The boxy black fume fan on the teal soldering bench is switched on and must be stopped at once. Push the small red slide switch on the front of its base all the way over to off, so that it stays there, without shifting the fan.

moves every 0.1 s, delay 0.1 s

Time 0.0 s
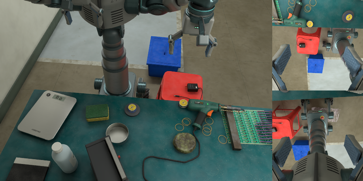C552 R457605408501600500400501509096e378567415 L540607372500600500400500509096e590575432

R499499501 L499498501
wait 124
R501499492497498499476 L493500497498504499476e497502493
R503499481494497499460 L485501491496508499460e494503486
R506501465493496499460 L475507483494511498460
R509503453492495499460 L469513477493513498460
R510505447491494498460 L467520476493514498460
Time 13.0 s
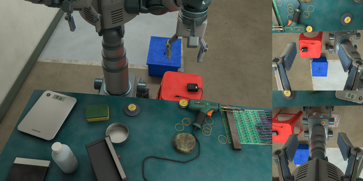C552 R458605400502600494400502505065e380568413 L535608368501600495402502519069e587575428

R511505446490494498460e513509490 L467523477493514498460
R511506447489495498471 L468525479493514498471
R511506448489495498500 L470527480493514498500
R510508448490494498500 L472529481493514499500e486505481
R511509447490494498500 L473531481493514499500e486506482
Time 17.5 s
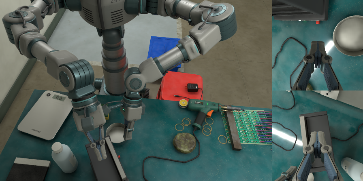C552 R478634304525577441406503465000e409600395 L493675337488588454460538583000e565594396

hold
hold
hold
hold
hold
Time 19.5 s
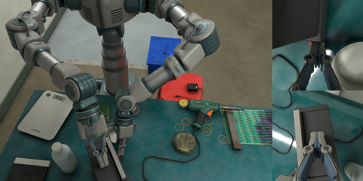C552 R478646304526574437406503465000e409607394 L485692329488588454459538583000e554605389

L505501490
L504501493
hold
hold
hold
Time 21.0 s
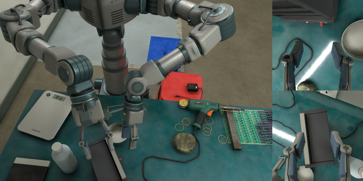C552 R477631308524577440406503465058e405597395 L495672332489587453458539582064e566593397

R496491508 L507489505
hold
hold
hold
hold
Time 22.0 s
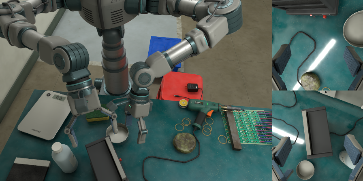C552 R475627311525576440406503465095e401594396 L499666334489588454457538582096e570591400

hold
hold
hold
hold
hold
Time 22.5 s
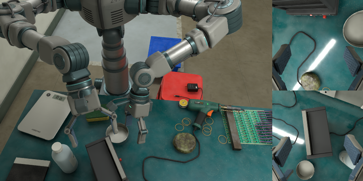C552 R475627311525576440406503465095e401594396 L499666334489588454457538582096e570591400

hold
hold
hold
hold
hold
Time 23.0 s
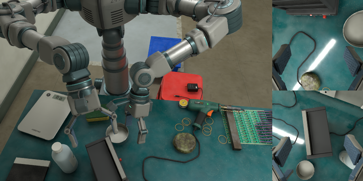C552 R475627311525576440406503465095e401595396 L499666334489588454457538582096e570591400

done
